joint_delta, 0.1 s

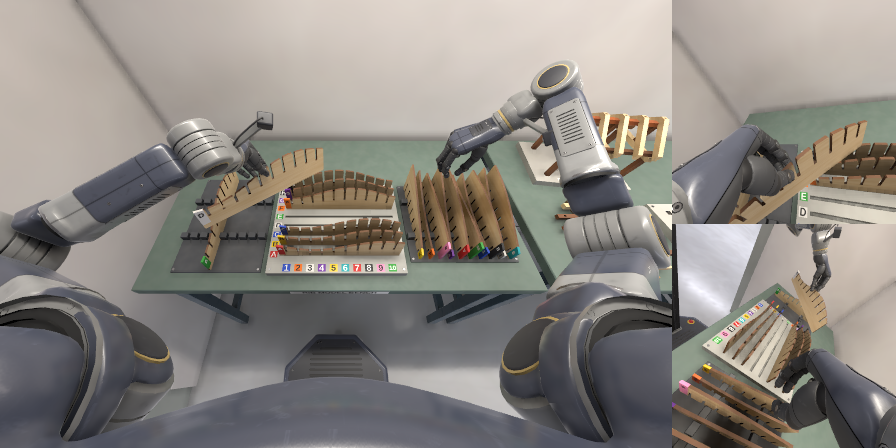R joints 46 76 -58 52 97 -103 -83, 544 -310 236, 0 0 -100, 0 100 0, 16, tips 15 32 124, 24 62 125, 6 63 125, -9 40 66, -22 39 59. L joints 54 80 -82 114 45 -80 92, 526 184 257, 20 -28 -94, -88 -47 -5, 1, tips 15 -40 125, 20 -57 126, 4 -55 125, -13 -51 122, -28 -52 110. Torso joints 673. Base. Head 0 57. Camera 104 0 664, 54 0 -84, 0 -100 0

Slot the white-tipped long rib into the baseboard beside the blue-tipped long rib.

R500500500500500500500501t500499499i500500500m500500500r500500501l500500501 L441504501490519524465499t500479491i500513495m500504498r500503499l500500500 B500500500
